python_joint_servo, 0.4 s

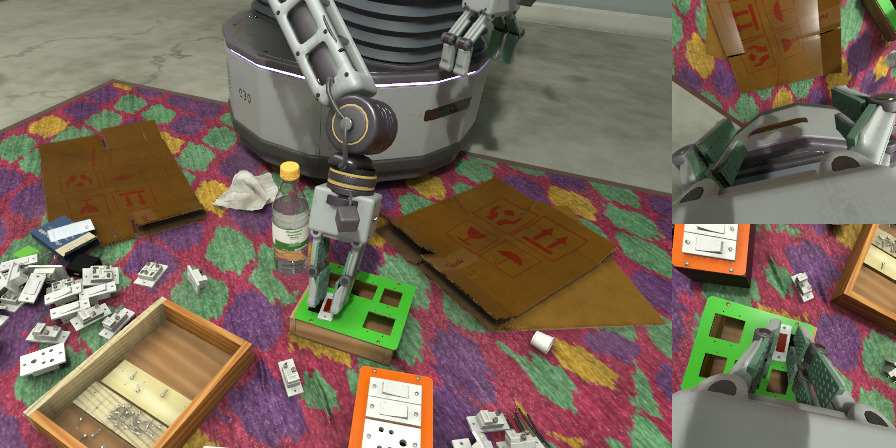R joints 9 12 -12 43 -13 -41 79, 461 -423 70, 22 -35 -91, -85 -52 0, 20. L joints 15 13 -62 92 19 -88 61, 349 -34 286, 0 0 -100, 0 -100 0, 112. Torso joints 16. Camera 799 -706 533, -60 51 -61, 62 79 5
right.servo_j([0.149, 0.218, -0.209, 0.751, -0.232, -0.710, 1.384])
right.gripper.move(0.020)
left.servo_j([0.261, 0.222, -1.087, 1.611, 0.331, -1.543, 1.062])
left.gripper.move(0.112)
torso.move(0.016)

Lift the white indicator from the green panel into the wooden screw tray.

right.servo_j([0.109, 0.230, -0.200, 0.841, -0.214, -0.758, 1.364])
right.gripper.move(0.010)
